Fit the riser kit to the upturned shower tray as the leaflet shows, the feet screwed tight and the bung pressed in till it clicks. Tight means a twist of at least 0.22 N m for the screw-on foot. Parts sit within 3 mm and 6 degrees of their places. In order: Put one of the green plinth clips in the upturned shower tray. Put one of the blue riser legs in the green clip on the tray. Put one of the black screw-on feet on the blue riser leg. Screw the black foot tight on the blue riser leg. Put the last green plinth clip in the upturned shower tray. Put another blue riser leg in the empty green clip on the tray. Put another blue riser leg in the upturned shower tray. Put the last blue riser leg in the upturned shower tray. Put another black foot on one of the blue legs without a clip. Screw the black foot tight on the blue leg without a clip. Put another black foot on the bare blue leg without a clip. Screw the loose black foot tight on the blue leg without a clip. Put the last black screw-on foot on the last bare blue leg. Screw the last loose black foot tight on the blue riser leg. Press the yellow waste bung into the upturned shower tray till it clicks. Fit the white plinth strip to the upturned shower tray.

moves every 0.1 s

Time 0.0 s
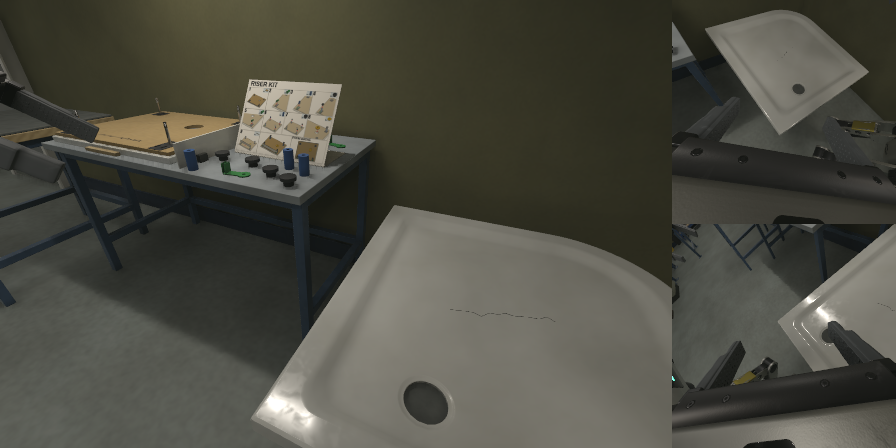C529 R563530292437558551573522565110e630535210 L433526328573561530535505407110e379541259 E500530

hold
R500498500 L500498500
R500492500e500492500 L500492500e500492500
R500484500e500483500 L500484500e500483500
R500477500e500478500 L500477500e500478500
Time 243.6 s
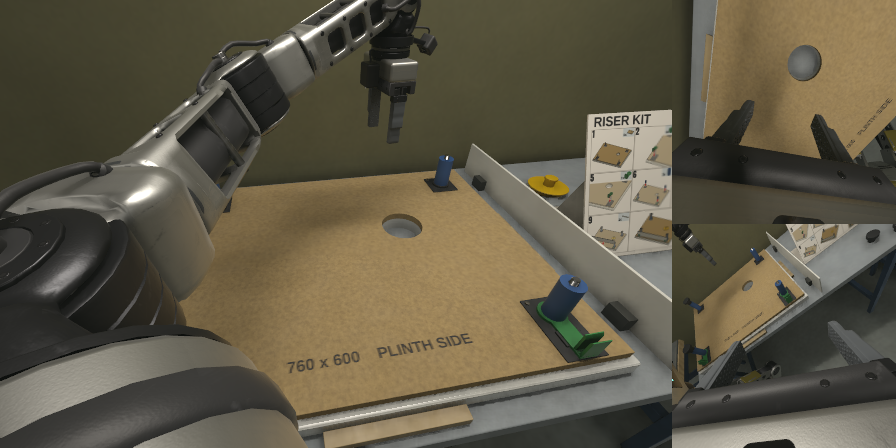C537 R592527221499558581596522485110e572532118 L525558389499600500536500407076e474528344 E550538

L550500476500483499500e529492496
L550500476500484499500
L548500476500484500500
L541500479500486500500
L531500485500490499500
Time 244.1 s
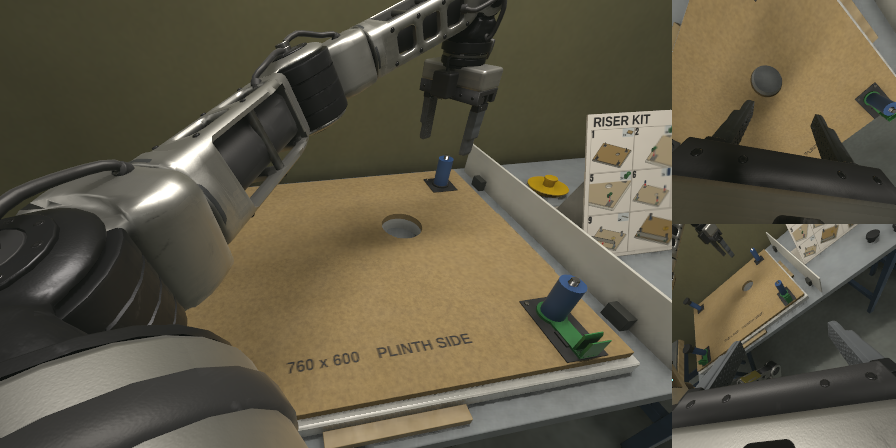C537 R592527221499558581596522485110e572532118 L550558377500600500561500421076e491526340 E550538

L517500492500495499500
hold
hold
hold
B500500497
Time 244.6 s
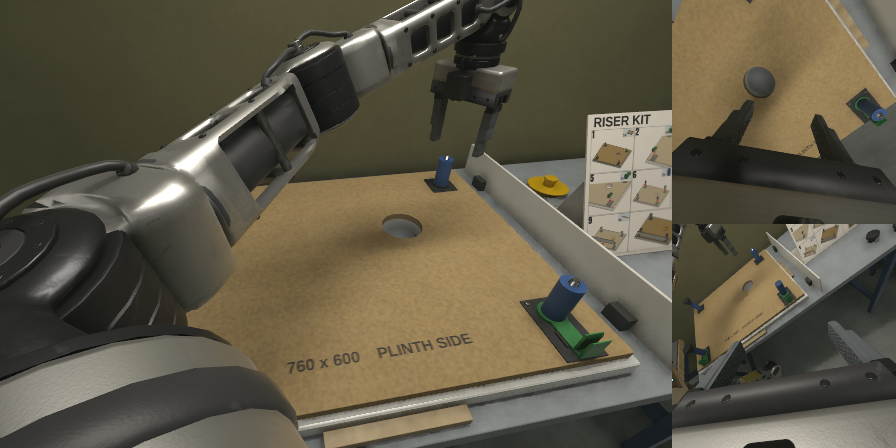C537 R592527221499558581596522485110e572532118 L553558376500600500563500422076e495525338 E550538

B500500486
B500500472
L501500499 B500500458
R500500499 L502500499 B500500446
R500500499 B500500437
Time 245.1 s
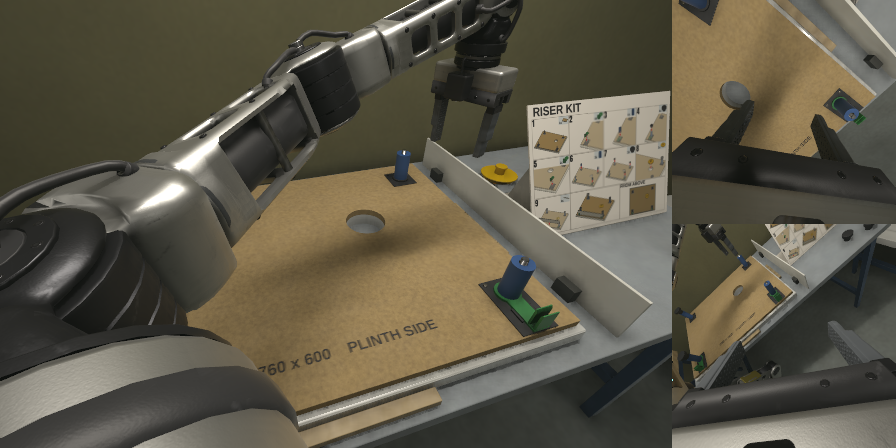C537 R592527221499558581596522485110e574532120 L553558376501600500563499422076e492525338 E550538

B500500431
R500500499 B500500428
B500500428
B500500432
B500500439
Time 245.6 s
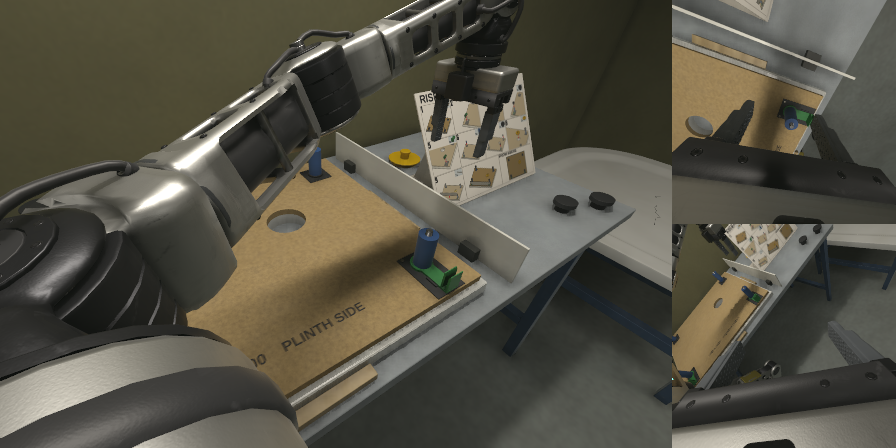C537 R592527220499558581596522485110e571532118 L553558376500600500563500422076e495525338 E550538

B500500449
R500500501 B500500461
B500500475
L499500501 B500500489
R500500501 L498500501
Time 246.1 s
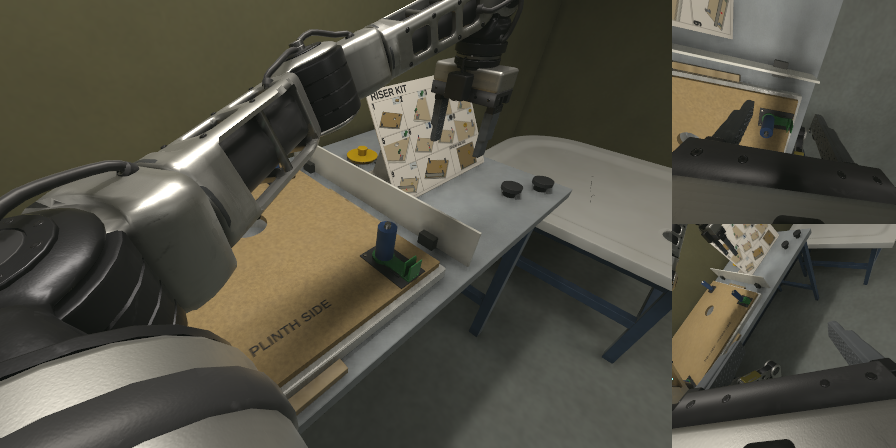C537 R592527221499558581596522485110e572532118 L553558376500600500563500422076e495525338 E550538

hold
hold
R500500500
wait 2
B502500500
B509500500
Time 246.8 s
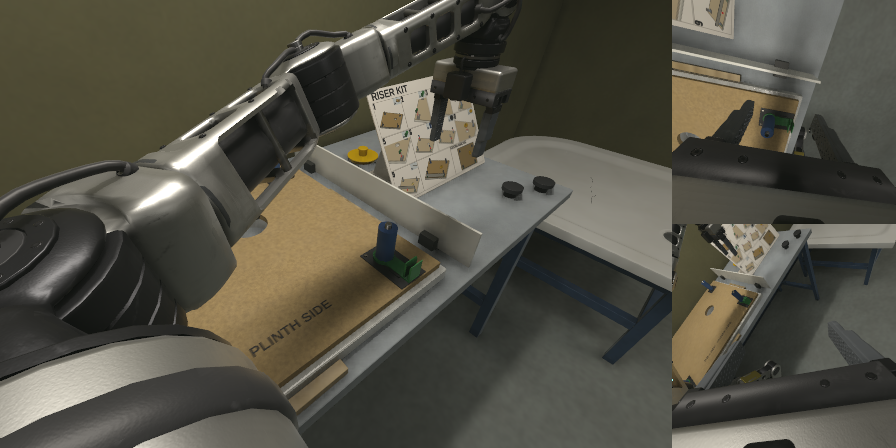C537 R592527221499558581596522485110e572532118 L553558376501600500563499422076e495525338 E550538

B519500500
B530500500
B540500500
B549500500
B556500499
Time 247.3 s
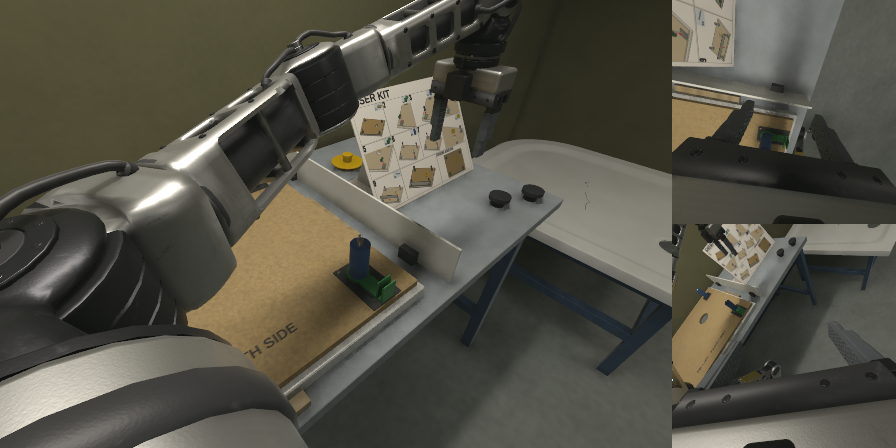C537 R592527221499558581596522485110e572532118 L553558376501600500563499422076e495525339 E550538

B561500499
B564500500
B566500500
B566500500
B565500500
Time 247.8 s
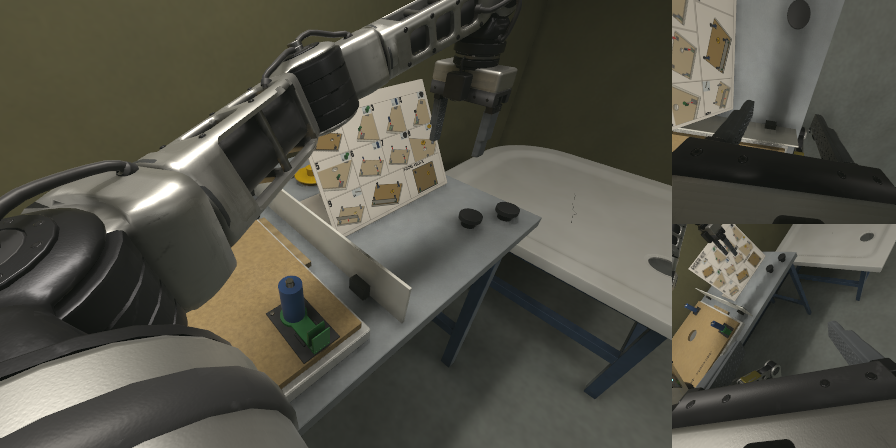C537 R592527221499558581596522485110e572532118 L553558376500600500563499422076e495525338 E550538

B562500500
B557500499
B549500499
B541500500
B532500500
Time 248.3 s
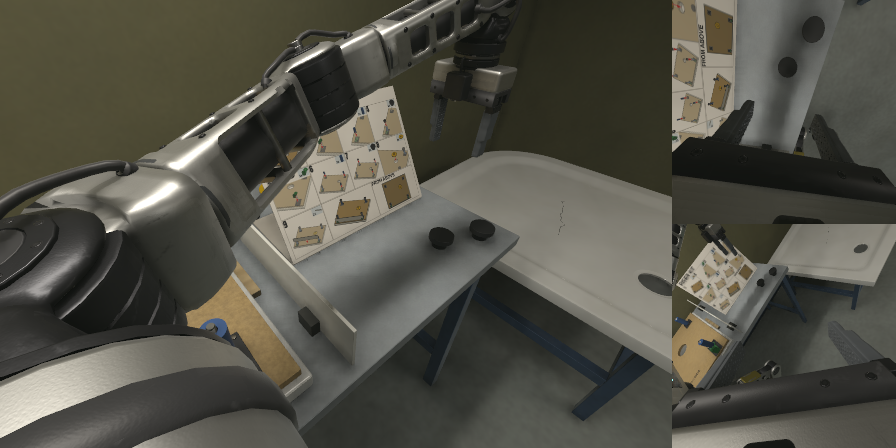C537 R592527221499558581596522485110e570532117 L553558376500600500563499422076e493525337 E550538

B523500500
B512500500
hold
hold
hold
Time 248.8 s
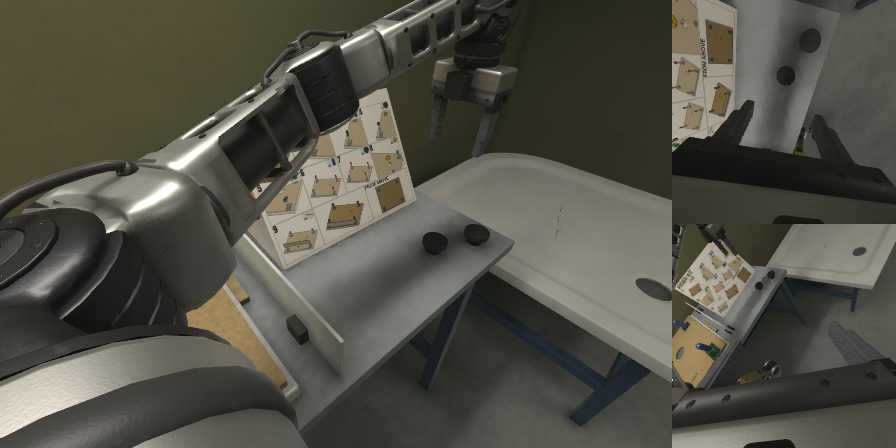C537 R592527221499558581596522485110e572532118 L553558376501600500563499422076e495525339 E550538

hold
hold
hold
L501514500
L501530500
L501544500500499500500
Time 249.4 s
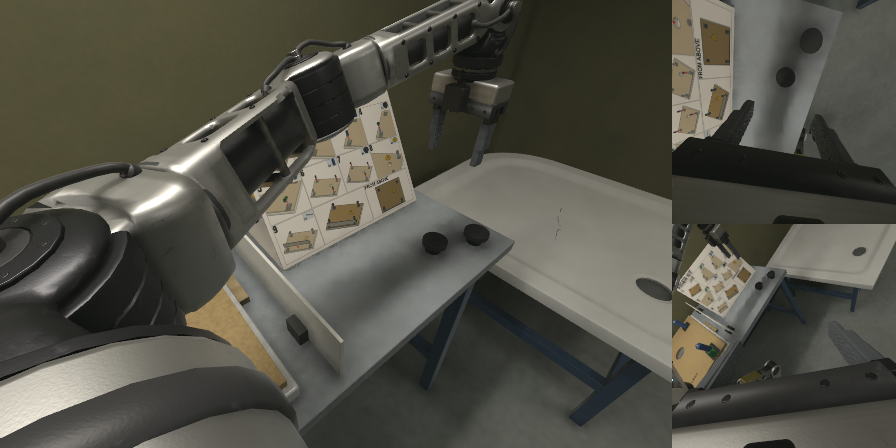C537 R592527221499558581596522485110e572532118 L553565376500600500563500422076e493529339 E550538

L502551500500499500500
L503556500
L503556499500499500500
L502555499
L502552500
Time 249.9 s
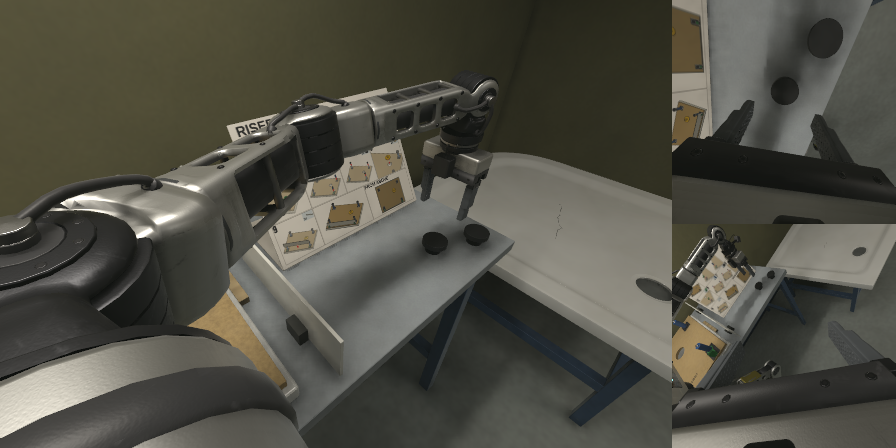C537 R592527221499558581596522485110e572532118 L554594375500600500564500423076e492543340 E550538

L502543500
L500531500
L500516500
hold
hold
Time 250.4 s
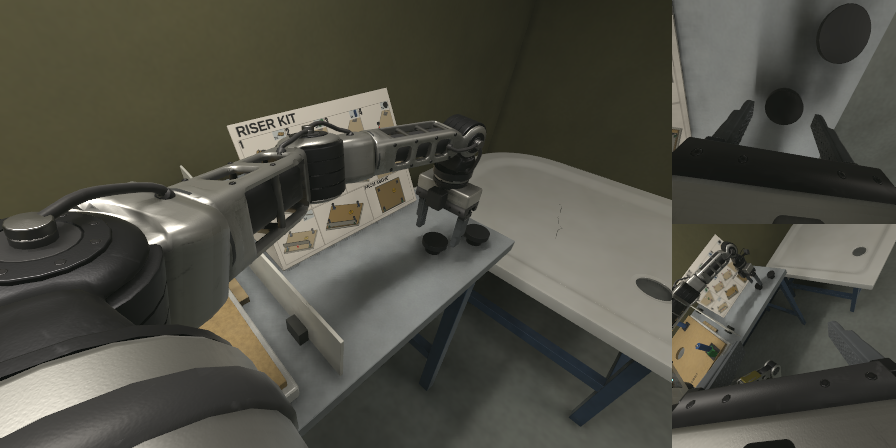C537 R592527221499558581596522485110e572532118 L555608375500600500564500423076e493549338 E550538

hold
L500511500500499500500
L500522500
L500523500
L501516501501500500500
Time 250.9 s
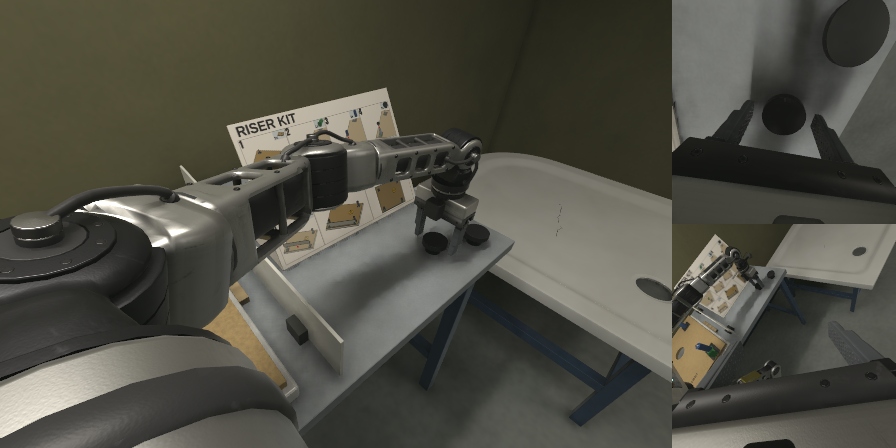C537 R592527221499558581596522485110e572532118 L555615375500600500565500424076e494552337 E550538

L500509500
hold
hold
hold
L500500500500500500460
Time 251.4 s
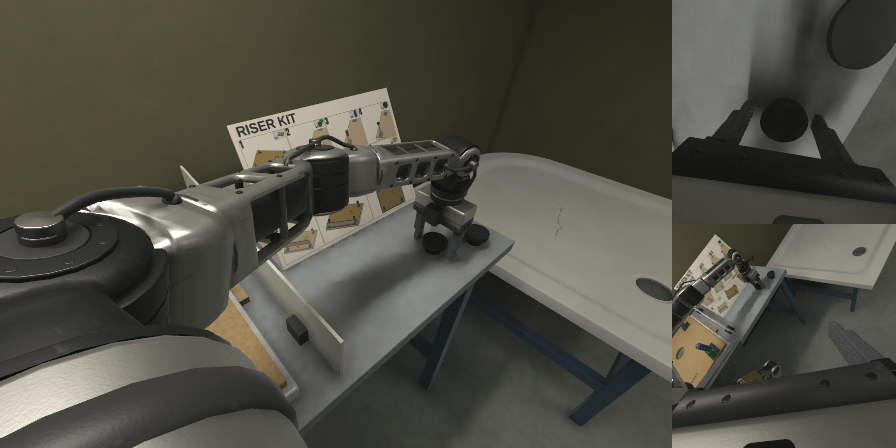C537 R592527221499558581596522485110e572532118 L555617376500600501565500424076e494553337 E550538

L500500500500500500460
L500500500500500500460
L500500500500500500490
L500500500500500500490
L500500500500500500490
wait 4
L500487500
L500473500
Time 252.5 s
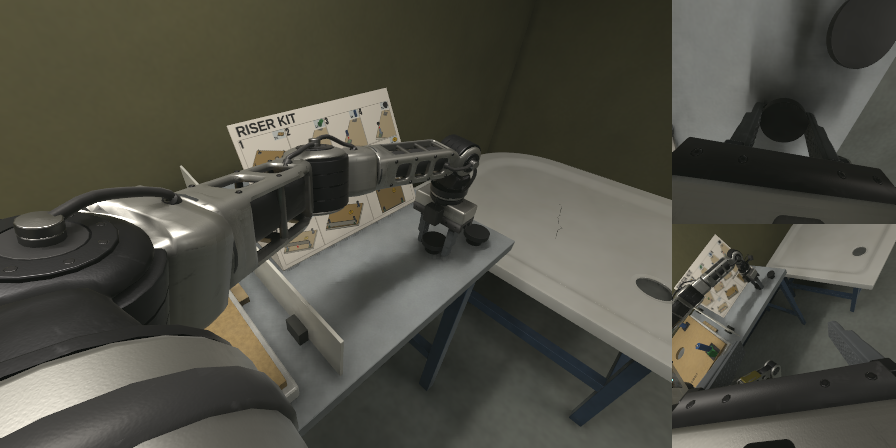C537 R592527221499558581596522485110e572532118 L554616375500600501565501424052e494552337 E550538

L500459500
L499451499
L499446499
L498445498
L498445497
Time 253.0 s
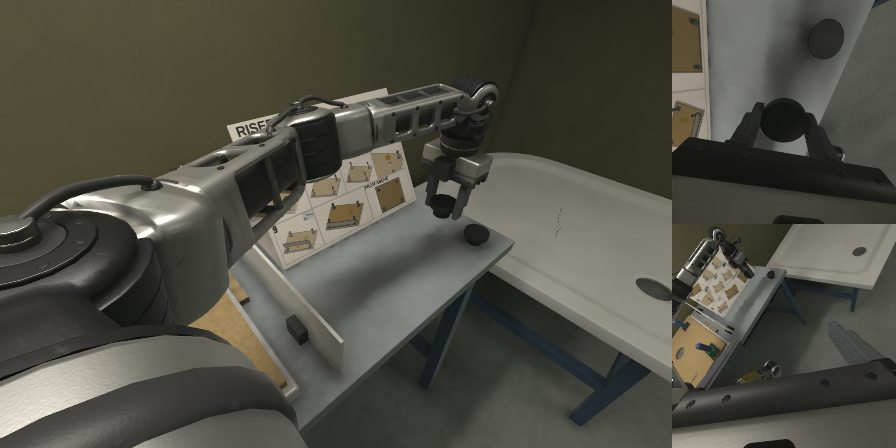C537 R592527221499558581596522485110e572532118 L554592375500600501565500424052e491541340 E550538

L498444498
L498444498
L499445497
L499445497
L498446498
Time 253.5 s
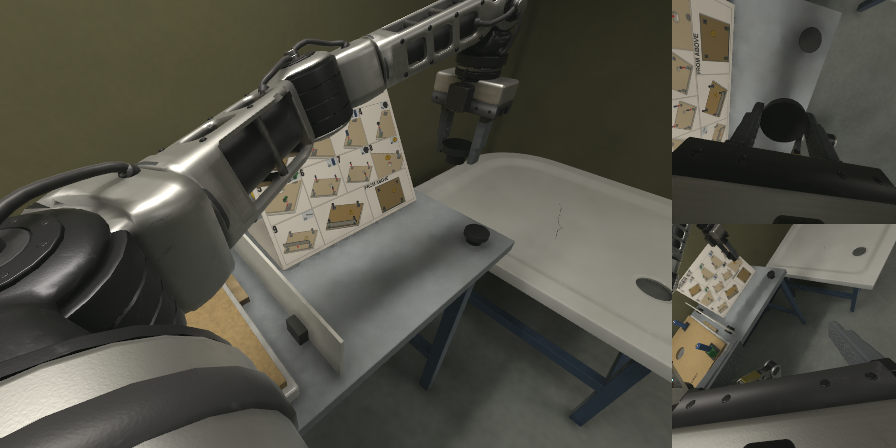C537 R592527221499558581596522485110e572532118 L553559374500600501565500424052e494526339 E550538

L498454498
L499465499
L499481500
L500494500
hold
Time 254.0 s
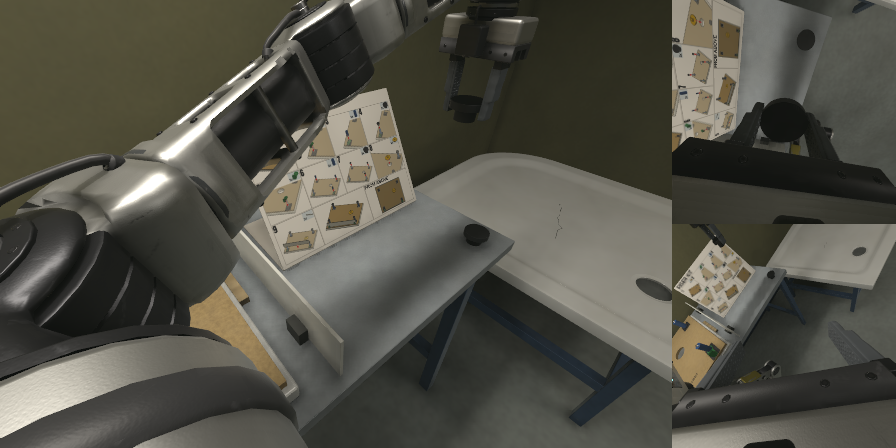C537 R592527221499558581596522485110e572532118 L553543373500600500565500424052e498517335 E550538

hold
B499500501
B499500508
B500500520
R500500501 L499500500 B501500535
L498501501 B500500549
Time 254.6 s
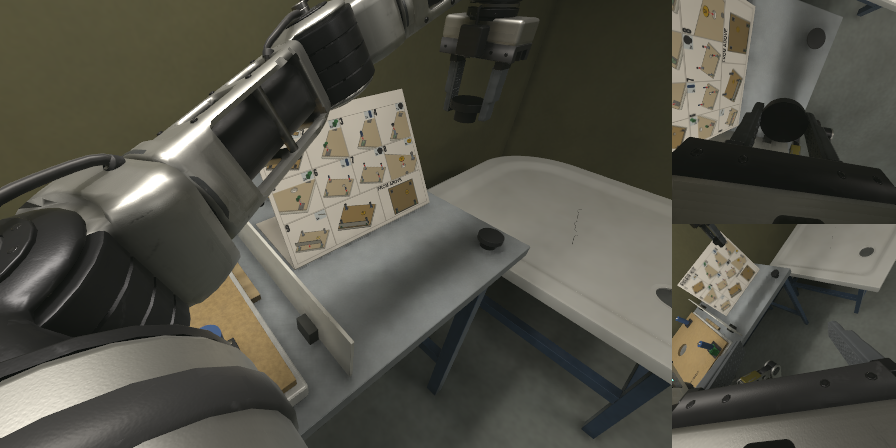C537 R592527221499558581596522485110e572532118 L553543373500600501565501424052e498517336 E550538

B500500559
B500500566
R500500501 L500499500 B500500571
B500500572
B500500570
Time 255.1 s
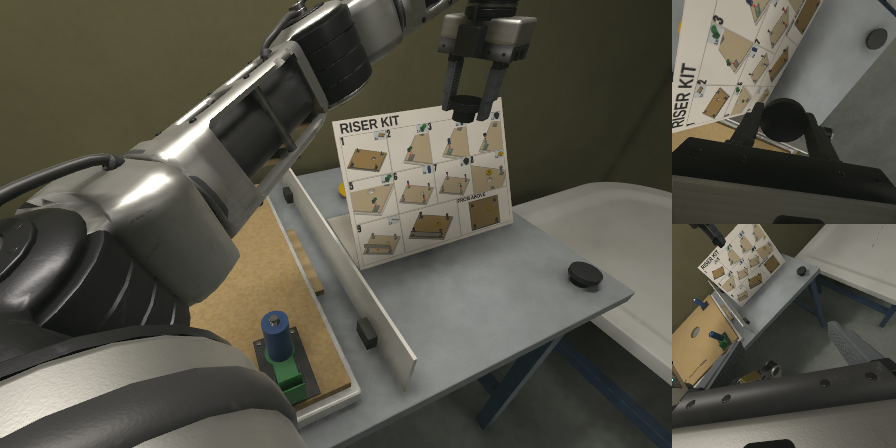C537 R592527221499558581596522485110e572532118 L552543373500600501565500424052e497517336 E550538

L500500500 B500500564
B500500555
R500500499 B500500544
L501500499 B500500532
B500500517
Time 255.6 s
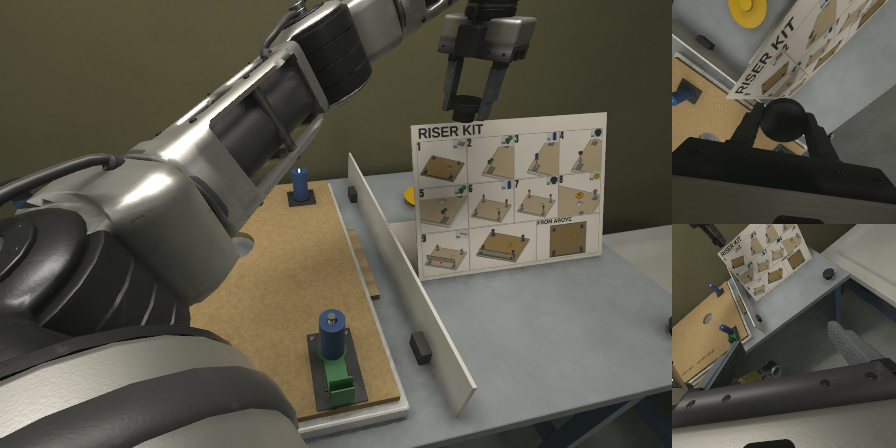C537 R592527221499558581596522485110e572532118 L552543373500600500565500424052e497517336 E550538

R500500498 L502500499
hold
hold
R500500501
hold
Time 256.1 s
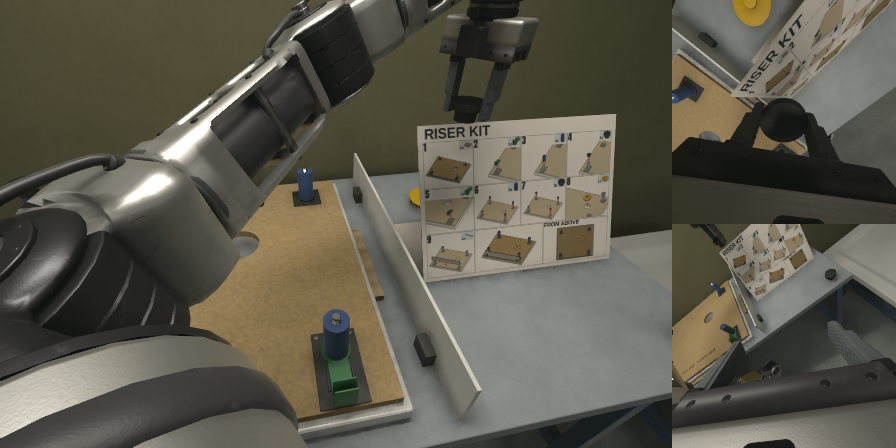C537 R592527221499558581596522485110e572532118 L553543373500600501565500424052e498517335 E550538

hold
hold
L488500505500496500500
L474500511500492500500e473497510
L460500518500488500500e461493512
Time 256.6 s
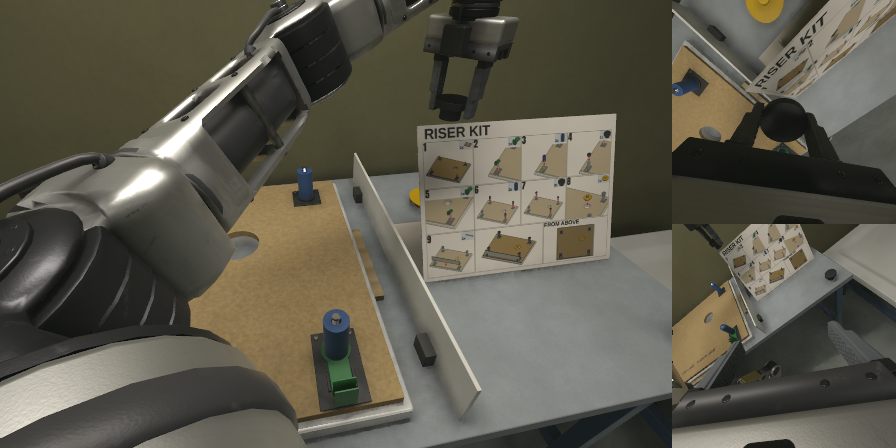C537 R592527221499558581596522485110e572532118 L545543376500600501571501429052e492516338 E550538

L452499521500485500500e456492510
L449500522499484500500e457496507
L448500522499483500500e461500505
L449500522500483500500
L449500522500484500500
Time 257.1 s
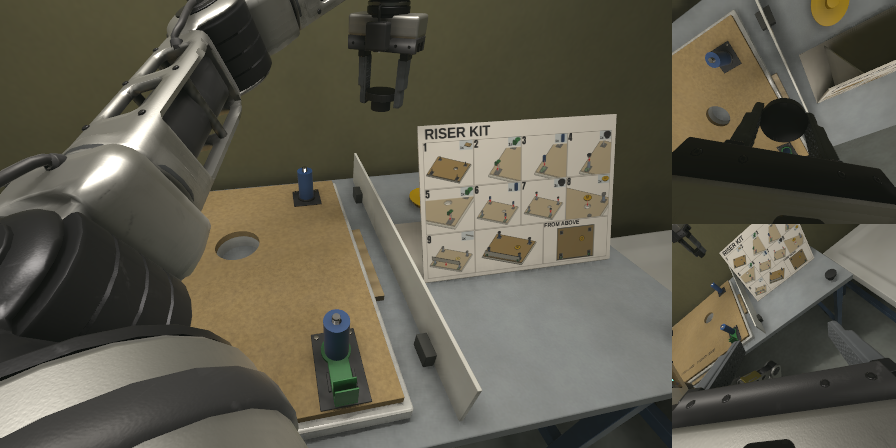C537 R592527221499558581596522485110e572532118 L517543388500600501589500455052e470515342 E550538

L449499522500484500500
L449500522500484501500
L450502522500484501500
L452504521500485500500
L459511517500487500500
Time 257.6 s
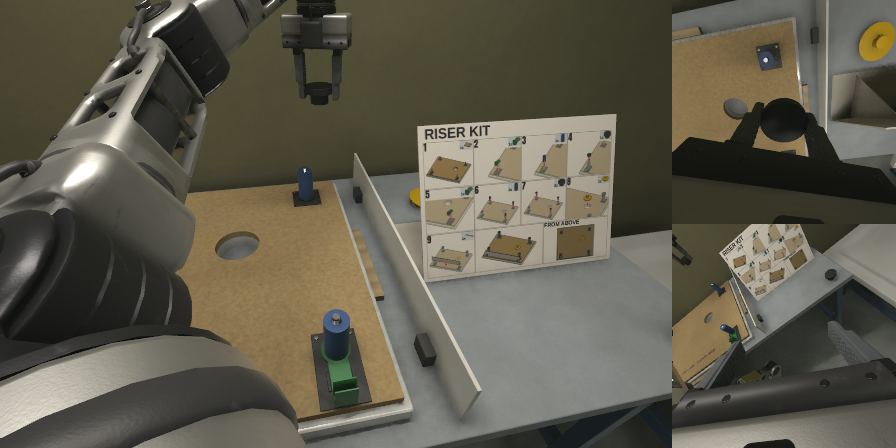C537 R592527221499558581596522485110e572532118 L490545399500600500598500483052e458517341 E550538

L467519514500490500500
L477530511500493501500
L485539507500495501500
L493547503
L498551501
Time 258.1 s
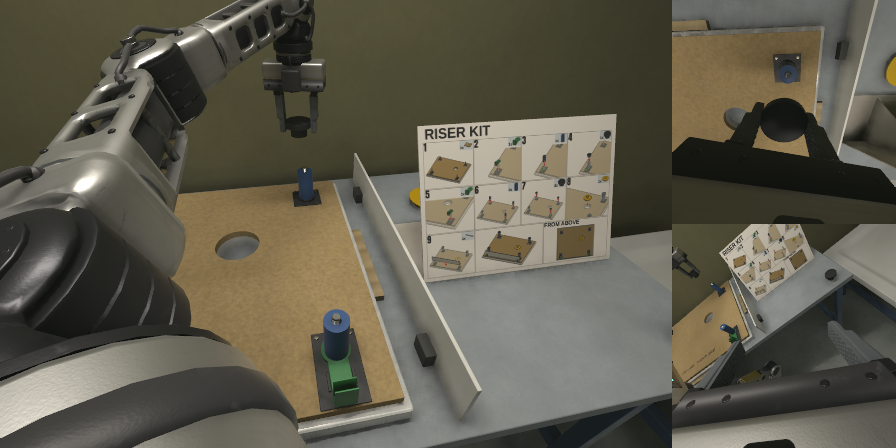C537 R592527221499558581596522485110e572532118 L481562403499600500600501493052e449525341 E550538

L500545500
L500534499
L500518500
L500505500
hold
hold
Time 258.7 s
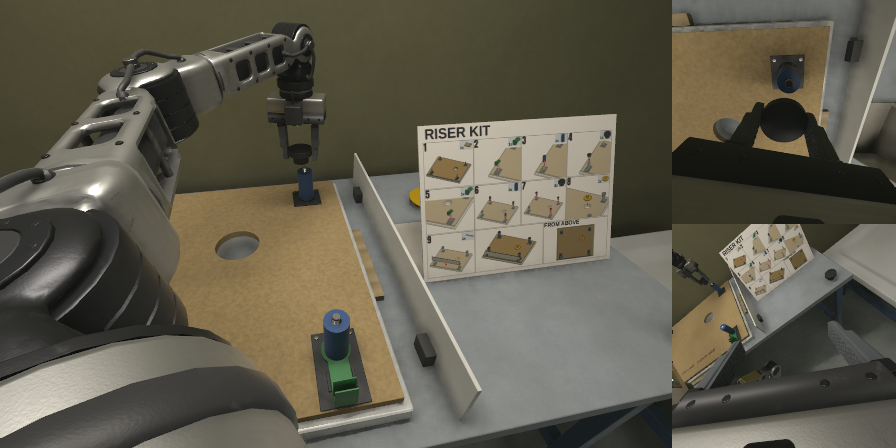C537 R592527221499558581596522485110e572532118 L481577403499600500600501493052e446530341 E550538

L500500501500496499500
L500501503500491499500
L501502504500486500500
L502502505500483500500
L501503506501482500500
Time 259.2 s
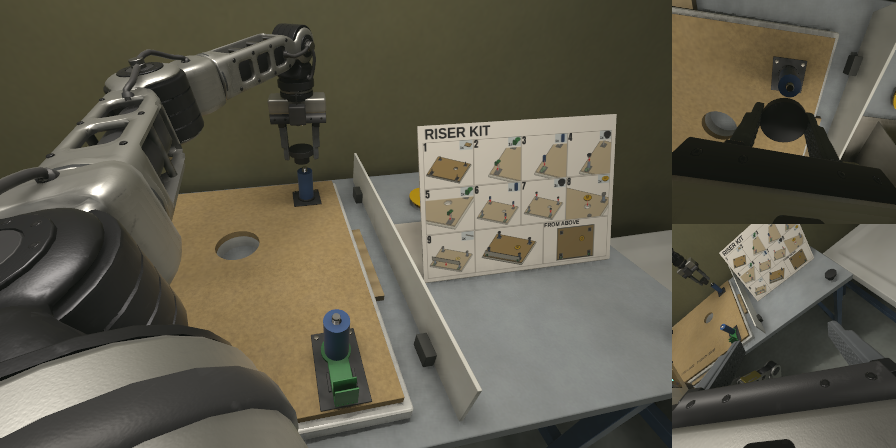C537 R592527221499558581596522485110e572532118 L481578405500600500599500512052e448530341 E550538

L501503506501481500500
L500502505500481500500
L501502505500481500500
L501503506500481500500e510496503
L501503506500482500500
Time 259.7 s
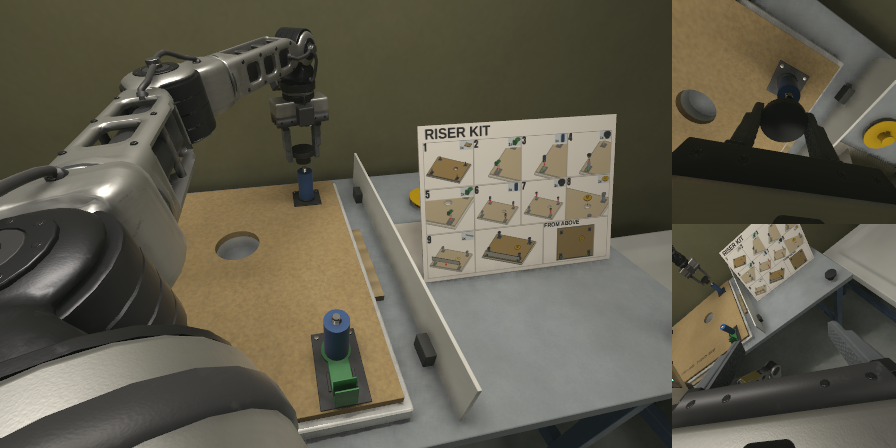C537 R592527221499558581596522485110e572532118 L481580408500600500589500546052e452530342 E550538

L500502506500481500500
L500503505500482500500
L501506504500486500500
L501508503501490500500
L500509502
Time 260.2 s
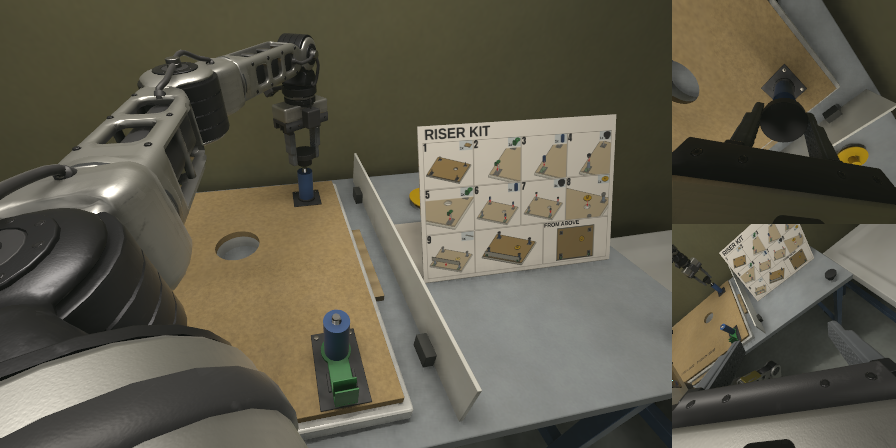C537 R592527221499558581596522485110e572532118 L482583411500600501572499570052e455531343 E550538

L499510500500499500500
L500507500
L500504500
hold
hold
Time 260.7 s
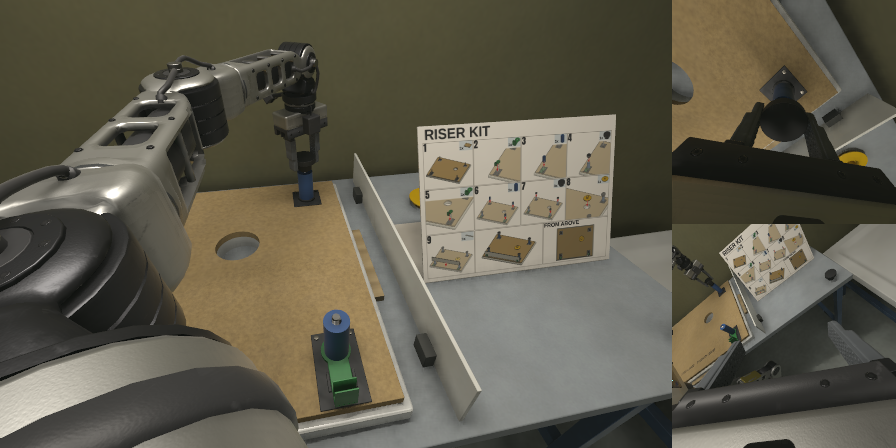C537 R592527221499558581596522485110e572532118 L482585411500600501571499571052e455532343 E550538

hold
L500502500500510501500
L500502500500529501500
L500503500500543501500
L500503500500548501500
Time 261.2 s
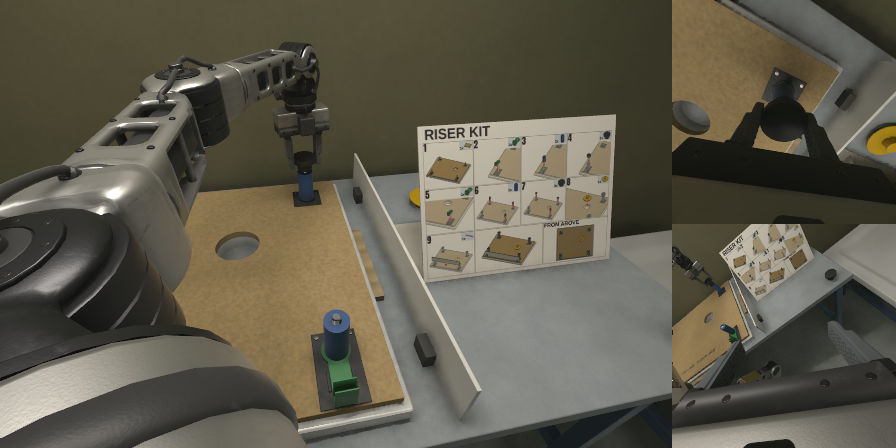C537 R592527221499558581596522485110e572532118 L482585411500600501595500532052e455532343 E550538

L500503500500549501500
L500503500500549501500
L500503500501548501500
L501503500501548500500
L501502499500548500500
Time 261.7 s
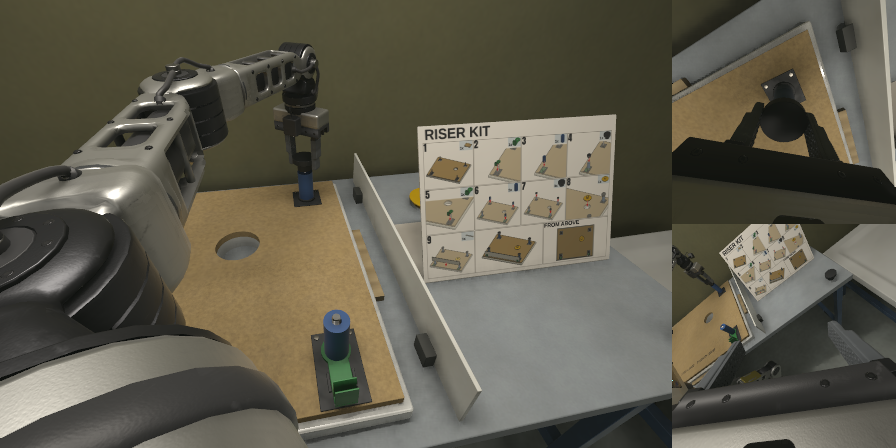C537 R592527221499558581596522485110e572532118 L481586411500600502584501446052e455532343 E550538

L501502499500549501500
L501502499500549501500
L501502499500548501500
L501502500501548502500
L501502500501549502500
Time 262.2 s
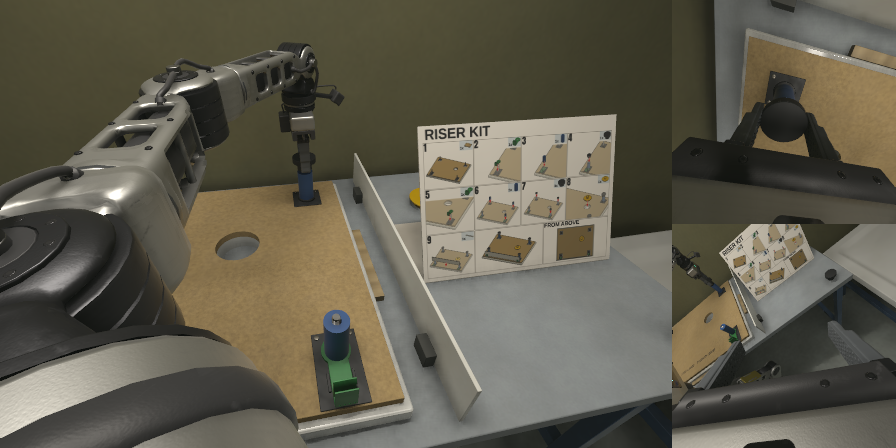C537 R592527221499558581596522485110e572532118 L481586411501600501511501401052e455533343 E550538

L501502500501549501500
L501502500502548501500
L501502500502548501500
L501502500502549500500
L501502500501549500500
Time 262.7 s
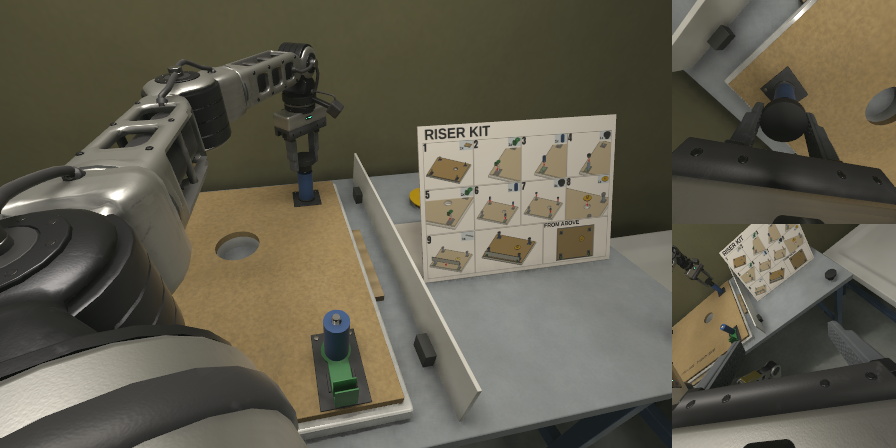C537 R592527221499558581596522485110e572532118 L481586411500600501429501430052e455533343 E550538

L501502499501548500500
L501501499501548500500
L501501499501549500500
L501502499500549500500
L501502499500538500500
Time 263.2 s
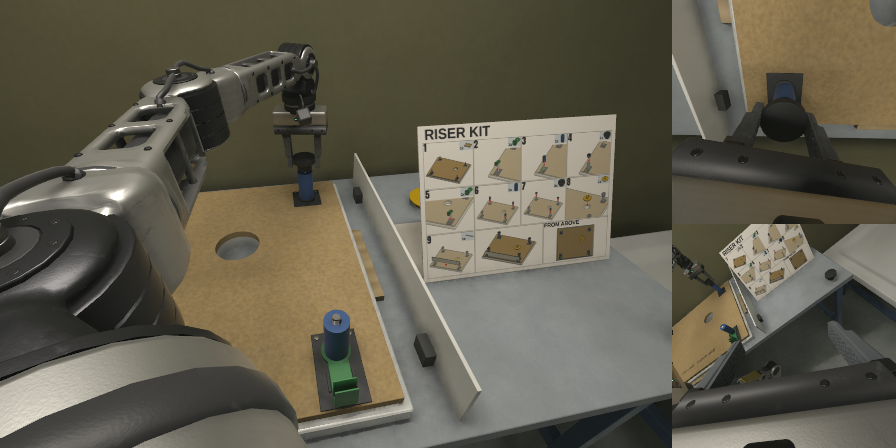C537 R592527221499558581596522485110e572532118 L481586411501600501400501510052e455533343 E550538

L501502499500519500500
hold
hold
L500500500500500500500
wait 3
L500500500500500500514
L500500500500500500511
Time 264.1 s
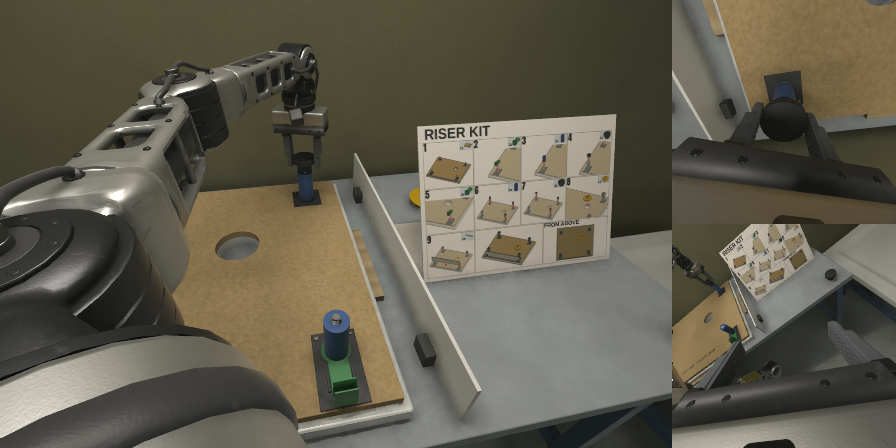C537 R592527221499558581596522485110e572532118 L481586411501600501402501519066e455533343 E550538

L500500500500499500500
L501501500499482499500
L501501499499461499500
L501501499499449499500
L500501500500447499500
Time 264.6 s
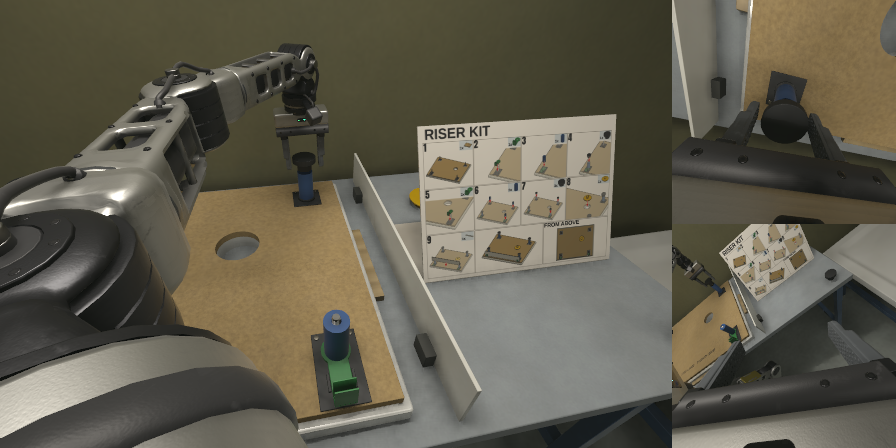C537 R592527221499558581596522485110e572532118 L482586411501600501404502470063e455534343 E550538

L500500500500446500500
L500500500499446499500
L500500500499447499500
L500500500499447499500
L500500500500446499500
